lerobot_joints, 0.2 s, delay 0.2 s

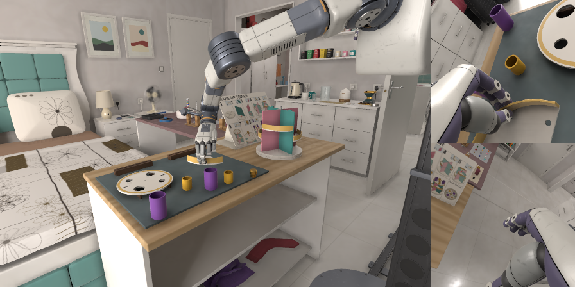R joints 107 96 -66 129 -86 92 -146, 371 -390 542, 0 0 -100, 100 0 0, 96, tips 15 -12 123, 21 106 124, 4 106 125, -13 107 122, -28 104 102. L joints 56 54 -87 73 66 -96 164, 440 483 81, 0 0 -100, 77 -64 0, 0, tips 14 -42 124, 23 -54 125, 6 -54 125, -10 -42 56, -22 -41 51. Torso joints 857. Base. Camera -324 876 403, 82 -49 -29, -51 -86 -3
{"right_j1.pos": 107.1, "right_j2.pos": 95.9, "right_j3.pos": -66.1, "right_j4.pos": 129.0, "right_j5.pos": -85.8, "right_j6.pos": 92.0, "right_j7.pos": -146.5, "right_grip.pos": 100, "right_thumb_x.pos": 14.9, "right_thumb_y.pos": -12.0, "right_thumb_z.pos": 123.1, "right_index_x.pos": 21.1, "right_index_y.pos": 105.6, "right_index_z.pos": 124.2, "right_middle_x.pos": 3.9, "right_middle_y.pos": 106.3, "right_middle_z.pos": 125.3, "right_ring_x.pos": -12.5, "right_ring_y.pos": 106.7, "right_ring_z.pos": 121.6, "right_little_x.pos": -28.1, "right_little_y.pos": 104.4, "right_little_z.pos": 102.2, "left_j1.pos": 55.6, "left_j2.pos": 54.5, "left_j3.pos": -87.1, "left_j4.pos": 73.5, "left_j5.pos": 66.4, "left_j6.pos": -96.1, "left_j7.pos": 164.4, "left_grip.pos": 0, "left_thumb_x.pos": 14.4, "left_thumb_y.pos": -41.8, "left_thumb_z.pos": 124.0, "left_index_x.pos": 23.0, "left_index_y.pos": -53.6, "left_index_z.pos": 125.4, "left_middle_x.pos": 6.4, "left_middle_y.pos": -54.3, "left_middle_z.pos": 124.9, "left_ring_x.pos": -10.3, "left_ring_y.pos": -41.9, "left_ring_z.pos": 56.3, "left_little_x.pos": -21.9, "left_little_y.pos": -41.3, "left_little_z.pos": 51.4, "t1.pos": 857.3, "forward.pos": 0.0, "left.pos": 0.0, "turn_left.pos": 0.0}

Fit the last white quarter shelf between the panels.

{"right_j1.pos": 107.2, "right_j2.pos": 95.8, "right_j3.pos": -66.1, "right_j4.pos": 128.8, "right_j5.pos": -85.8, "right_j6.pos": 92.0, "right_j7.pos": -146.5, "right_grip.pos": 100, "right_thumb_x.pos": 14.9, "right_thumb_y.pos": -12.0, "right_thumb_z.pos": 123.1, "right_index_x.pos": 21.1, "right_index_y.pos": 105.6, "right_index_z.pos": 124.2, "right_middle_x.pos": 3.9, "right_middle_y.pos": 106.3, "right_middle_z.pos": 125.3, "right_ring_x.pos": -12.6, "right_ring_y.pos": 106.7, "right_ring_z.pos": 121.6, "right_little_x.pos": -28.1, "right_little_y.pos": 104.4, "right_little_z.pos": 102.2, "left_j1.pos": 63.8, "left_j2.pos": 60.1, "left_j3.pos": -89.3, "left_j4.pos": 95.1, "left_j5.pos": 58.8, "left_j6.pos": -102.9, "left_j7.pos": 155.2, "left_grip.pos": 0, "left_thumb_x.pos": 16.9, "left_thumb_y.pos": -59.6, "left_thumb_z.pos": 116.6, "left_index_x.pos": 21.0, "left_index_y.pos": -43.7, "left_index_z.pos": 121.4, "left_middle_x.pos": 5.7, "left_middle_y.pos": -46.3, "left_middle_z.pos": 120.9, "left_ring_x.pos": -10.6, "left_ring_y.pos": -42.2, "left_ring_z.pos": 56.0, "left_little_x.pos": -21.2, "left_little_y.pos": -40.6, "left_little_z.pos": 52.1, "t1.pos": 856.6, "forward.pos": 0.0, "left.pos": 0.1, "turn_left.pos": 0.0}
